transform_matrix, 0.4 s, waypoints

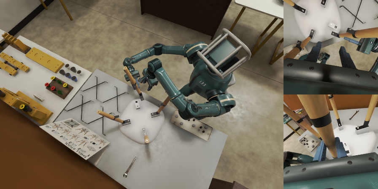R 551 -74 957, -14 94 -30, 98 9 -18, 25. L 482 3 1105, 24 3 -97, 26 -96 3, 50. Base. Camera 556 455 2003, -3 -40 -91, -98 20 -6
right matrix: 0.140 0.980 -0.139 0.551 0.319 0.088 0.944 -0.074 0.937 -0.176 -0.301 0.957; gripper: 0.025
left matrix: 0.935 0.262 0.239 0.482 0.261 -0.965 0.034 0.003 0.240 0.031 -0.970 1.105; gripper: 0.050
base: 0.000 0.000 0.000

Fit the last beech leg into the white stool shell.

right matrix: 0.032 0.998 -0.060 0.572 0.220 0.051 0.974 -0.053 0.975 -0.045 -0.218 0.962; gripper: 0.000
left matrix: 0.935 0.262 0.239 0.482 0.261 -0.965 0.033 0.003 0.239 0.031 -0.971 1.106
